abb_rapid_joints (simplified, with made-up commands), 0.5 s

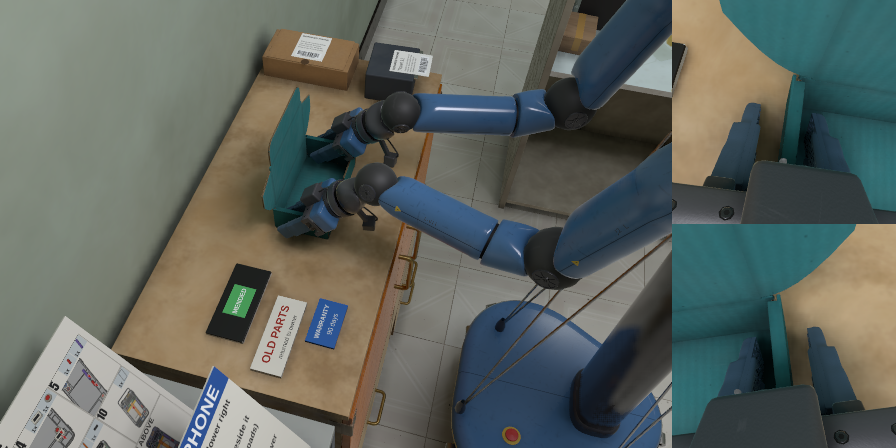R joints -16 13 80 -18 -50 21, 661 -101 31, 73 -3 -69, 1 -100 5, 38. L joints -16 13 80 -18 -50 21, 664 105 33, 72 4 -69, 0 -100 -6, 38. Torso joints 786. Base. Camera 379 818 1040, 16 -58 -80, -96 -27 1
T_ROB_R: MoveAbsJ [-16.2,12.9,80.2,-17.9,-49.6,20.6], v10, fine, tool0;
T_ROB_R: g_MoveTo 37.9;
T_ROB_L: MoveAbsJ [-15.8,13.3,80.0,-18.1,-49.9,20.7], v10, fine, tool0;
T_ROB_L: g_MoveTo 37.9;
Set_torso [785.5];
Set_base [0.0,0.0,0.0];

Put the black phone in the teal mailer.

T_ROB_R: MoveAbsJ [-10.4,9.6,99.7,-2.9,-64.1,-9.4], v200, fine, tool0;
T_ROB_R: g_MoveTo 43.2;
T_ROB_L: MoveAbsJ [-12.3,11.0,99.9,-7.6,-71.9,-6.6], v200, fine, tool0;
T_ROB_L: g_MoveTo 43.2;
Set_base [-0.1,0.0,0.0];
